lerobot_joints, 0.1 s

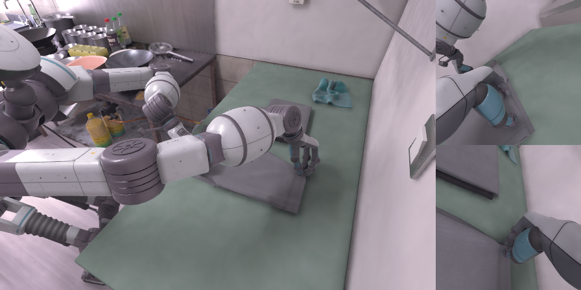R joints 133 9 -108 50 -98 56 -171, 1040 -15 31, 6 -37 -93, 85 51 -15, 0, tips 22 49 152, 30 69 154, 6 66 153. L joints 103 46 -70 132 45 -73 51, 640 16 27, 11 -7 -99, -84 53 -13, 50, tips 21 -23 153, 30 -93 154, 5 -93 155. Torso joints 270. Base. Camera 785 -590 697, -6 73 -68, 100 3 -5
{"right_j1.pos": 133.0, "right_j2.pos": 9.3, "right_j3.pos": -107.8, "right_j4.pos": 50.0, "right_j5.pos": -98.3, "right_j6.pos": 55.8, "right_j7.pos": -171.2, "right_grip.pos": 0, "right_thumb_x.pos": 22.2, "right_thumb_y.pos": 49.4, "right_thumb_z.pos": 152.3, "right_index_x.pos": 30.3, "right_index_y.pos": 69.1, "right_index_z.pos": 154.3, "right_middle_x.pos": 5.8, "right_middle_y.pos": 66.2, "right_middle_z.pos": 152.8, "left_j1.pos": 102.7, "left_j2.pos": 46.3, "left_j3.pos": -70.1, "left_j4.pos": 131.7, "left_j5.pos": 45.4, "left_j6.pos": -72.5, "left_j7.pos": 50.8, "left_grip.pos": 42, "left_thumb_x.pos": 21.4, "left_thumb_y.pos": -22.8, "left_thumb_z.pos": 153.4, "left_index_x.pos": 30.2, "left_index_y.pos": -93.0, "left_index_z.pos": 154.4, "left_middle_x.pos": 5.4, "left_middle_y.pos": -92.8, "left_middle_z.pos": 154.7, "t1.pos": 269.8, "forward.pos": 0.0, "left.pos": 0.0, "turn_left.pos": 0.0}

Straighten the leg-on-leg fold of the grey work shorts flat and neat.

{"right_j1.pos": 133.0, "right_j2.pos": 9.3, "right_j3.pos": -107.9, "right_j4.pos": 50.2, "right_j5.pos": -98.4, "right_j6.pos": 55.8, "right_j7.pos": -171.0, "right_grip.pos": 0, "right_thumb_x.pos": 22.9, "right_thumb_y.pos": 58.1, "right_thumb_z.pos": 149.3, "right_index_x.pos": 29.6, "right_index_y.pos": 61.8, "right_index_z.pos": 151.7, "right_middle_x.pos": 5.8, "right_middle_y.pos": 66.1, "right_middle_z.pos": 152.8, "left_j1.pos": 102.3, "left_j2.pos": 46.4, "left_j3.pos": -70.2, "left_j4.pos": 131.8, "left_j5.pos": 44.6, "left_j6.pos": -72.1, "left_j7.pos": 51.1, "left_grip.pos": 44, "left_thumb_x.pos": 24.3, "left_thumb_y.pos": -20.0, "left_thumb_z.pos": 153.8, "left_index_x.pos": 30.1, "left_index_y.pos": -93.1, "left_index_z.pos": 154.4, "left_middle_x.pos": 5.5, "left_middle_y.pos": -92.5, "left_middle_z.pos": 154.6, "t1.pos": 269.6, "forward.pos": 0.0, "left.pos": 0.1, "turn_left.pos": 0.0}
